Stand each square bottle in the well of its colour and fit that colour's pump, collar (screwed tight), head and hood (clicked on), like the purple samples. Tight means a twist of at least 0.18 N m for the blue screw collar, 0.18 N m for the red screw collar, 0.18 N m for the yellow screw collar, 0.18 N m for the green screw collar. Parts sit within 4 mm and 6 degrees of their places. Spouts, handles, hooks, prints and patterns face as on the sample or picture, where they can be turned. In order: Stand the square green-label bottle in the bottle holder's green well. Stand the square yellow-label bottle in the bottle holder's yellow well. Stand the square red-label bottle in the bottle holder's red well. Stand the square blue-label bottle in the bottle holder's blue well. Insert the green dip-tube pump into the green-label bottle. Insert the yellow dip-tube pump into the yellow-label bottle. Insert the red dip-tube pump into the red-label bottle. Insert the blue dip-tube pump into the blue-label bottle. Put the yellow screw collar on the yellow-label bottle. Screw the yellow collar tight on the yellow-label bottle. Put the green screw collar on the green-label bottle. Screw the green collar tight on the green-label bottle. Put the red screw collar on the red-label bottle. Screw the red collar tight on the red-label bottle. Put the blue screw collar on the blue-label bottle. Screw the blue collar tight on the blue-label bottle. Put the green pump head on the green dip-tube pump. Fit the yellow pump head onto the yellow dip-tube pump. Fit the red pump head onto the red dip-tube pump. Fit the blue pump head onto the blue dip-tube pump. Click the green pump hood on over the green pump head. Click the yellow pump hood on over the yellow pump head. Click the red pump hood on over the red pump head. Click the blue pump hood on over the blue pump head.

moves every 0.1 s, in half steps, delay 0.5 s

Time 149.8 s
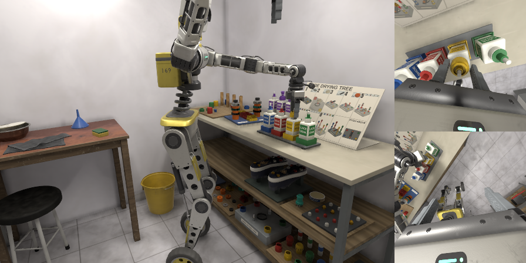C517 R576474503500600500484500401110e511442483 L620579557500600500515500401049e578519616

L500500500500424500500
L500500500500456500500
L500500500500480500500
hold
hold
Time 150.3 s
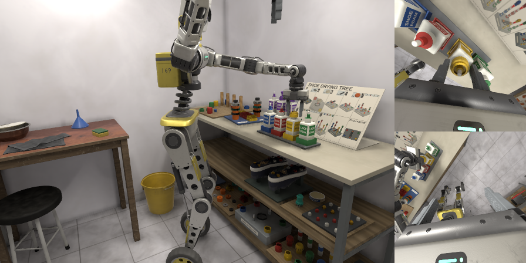C517 R576474503500600500484500401110e511442483 L620579557500600500591500459049e578520616

L499500502500502500486
hold
L500500500500500500500
hold
hold
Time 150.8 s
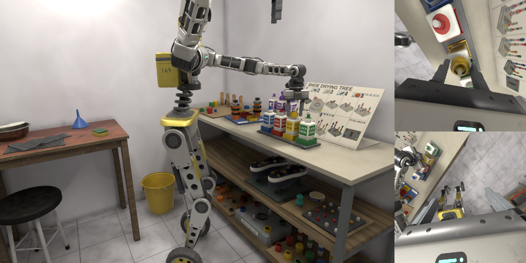C517 R576474503500600500484500401110e511442483 L620579557500600500599500488049e578520615

L500500500500500500494
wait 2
L500500500500544500500
L500502500500590500500
L500502500500608500500
L502502501500608500500
L502502501500610500500
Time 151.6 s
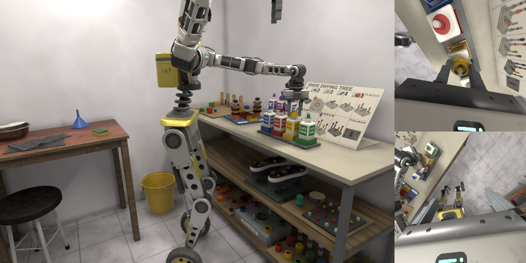C517 R576474503500600500484500401110e511442483 L620579557500600500599500488040e578520616

L502502501500610500500
L500502500500610500500
L501502498500610500500
L501502498501610498500
L501502498500610500500
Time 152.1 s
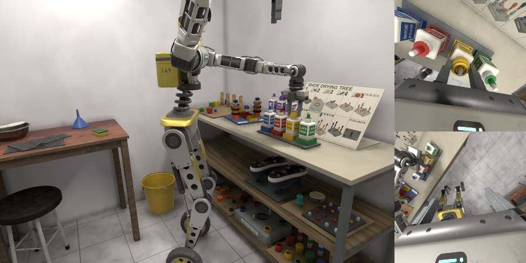C517 R576474503500600500484500401110e511442483 L620579557500600500551500414040e578519616

L502502501500610500500
L500502500498610499500
L501502498498610499500
L501502498500610500500
L501502498500610500500
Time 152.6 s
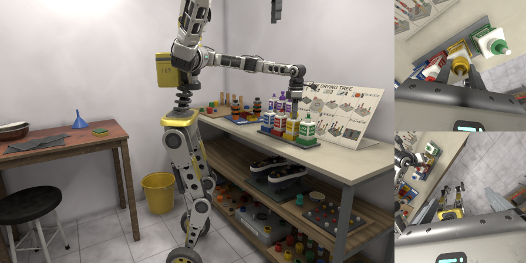C517 R576474503500600500484500401110e511442483 L620579557500600500455500411040e578517616

L500502500500610500500
L500502500498610499500
L500502500498610499500
L501502498500610500500
L501502498500610500500
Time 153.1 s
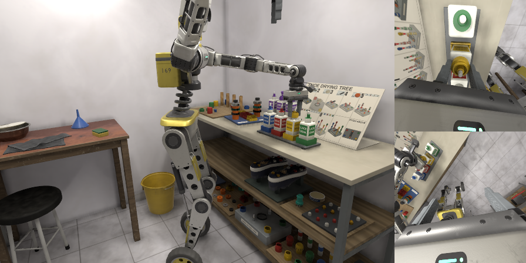C517 R576474503500600500484500401110e511442483 L620579557500600500400500490040e579516616

L501502498500610500500
L501502498498610499500
L501502498498610499500
L501502498500604500500
L501502498500576500500
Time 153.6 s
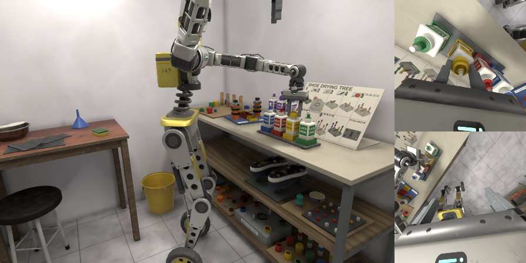C517 R576474503500600500484500401110e511442483 L620579557499600500431500572040e579516616

L500502500498544499510
L500502500498520499500
hold
L500500500
L500498500500492500500
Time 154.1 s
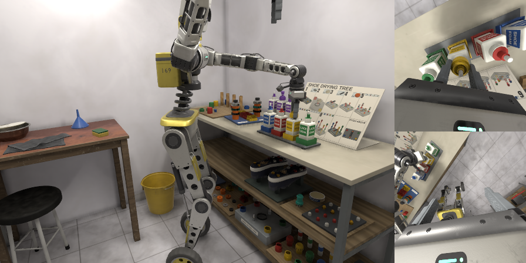C517 R576474503500600500484500401110e511442483 L620580557499600501524499597040e579515615

L500500500500454500500
L500500500500414500500
L500500500500394500500
L500500500500392500500
L500500500500390500500
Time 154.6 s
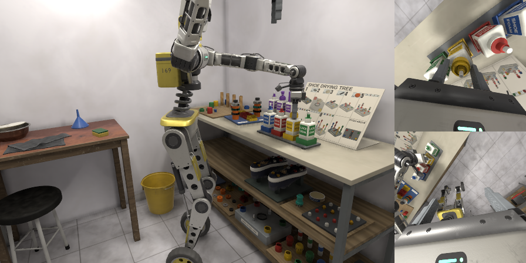C517 R576474503500600500484500401110e511442483 L620580557500600500531500595050e579515616

L500500500500390500500
L500500500500390500500
L500500500500390500500
L500500500500390500500
L500500500500392500500
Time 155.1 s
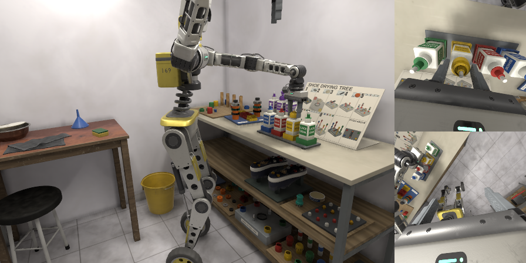C517 R576474503500600500484500401110e511442483 L620580557500600500445500583050e579515616

L500500500501392498500
L500500500501390498500e498508504
L500500500500390500500
L500500500500390500500
L500500500500390500500
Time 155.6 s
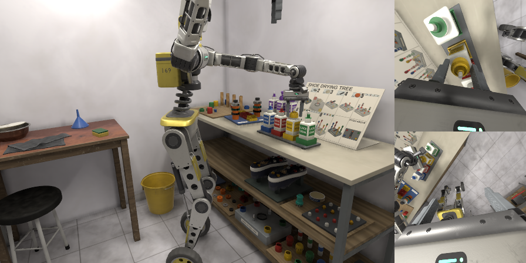C517 R576474503500600500484500401110e511442483 L620580557500600500400500498050e579516616

L500500500500390500500
L500500500500390500500
L500500500500390500500
L500500500500392500500
L500500500500392500500
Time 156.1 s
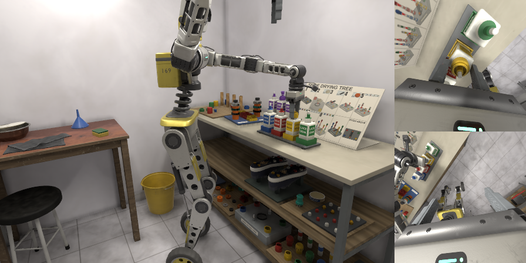C517 R576474503500600500484500401110e511442483 L620580557500600500448500415050e579518616

L500500500500390500500
L500500500500390500500
L500500500500390500500
L500500500500396500500
L500500500500424500500
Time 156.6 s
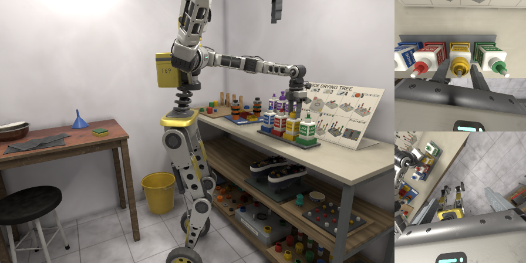C517 R576474503500600500484500401110e511442483 L620580557500600500543500410050e578519616

L500500500502456501500
L500500500502480501500
L500500500500494500500
hold
L500500500500502500486
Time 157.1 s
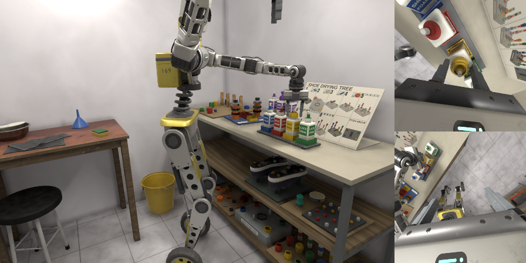C517 R576474503500600500484500401110e511442483 L620580557500600500598500479050e578520616

hold
hold
hold
L500500500500500500494
hold
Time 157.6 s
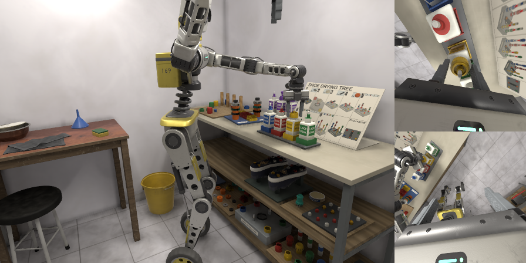C517 R576474503500600500484500401110e511442483 L620580557500600500599500488044e578520616

hold
L500500500500546500500
L500500500500592500500
L500500500500612500500
L500500500500612500500
L500500500500612500500
L500500500500614500500
L500500500500614500500
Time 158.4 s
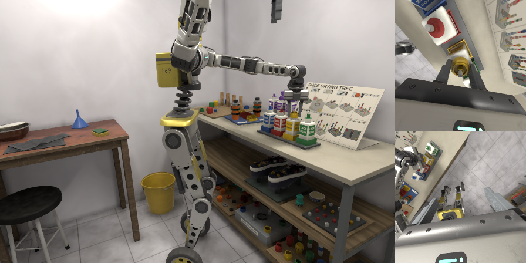C517 R576474503500600500484500401110e511442483 L620580557500600501590500456040e578519615

L500500500500614500500
L500500500500612500500
L501500498500612500500
L501500498500614500500
L500500500500614500500
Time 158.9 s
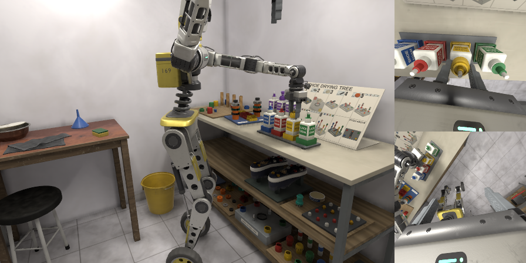C517 R576474503500600500484500401110e511442483 L620580557500600500509500400040e578518616

L500500500498614499500
L500502500500612500500
L501500498500600500500
L500500500500588500500
L500500500500570500500
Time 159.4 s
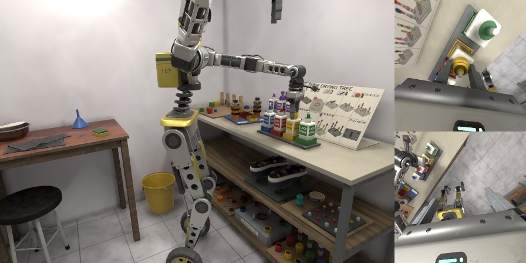C517 R576474503500600500484500401110e511442483 L620580557500600500419500441040e579517616

L502500501500552500500
L500500500500532500500
hold
L500500500500506500500
hold
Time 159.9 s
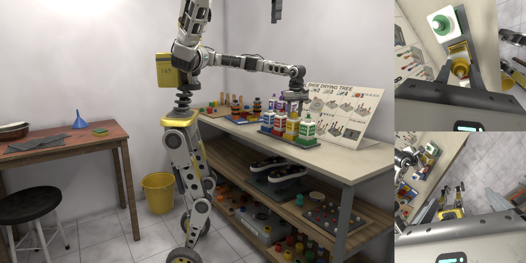C517 R576474503500600500484500401110e511442483 L620580557500600500402500520040e579516616

hold
L500500500500502500516
hold
hold
hold
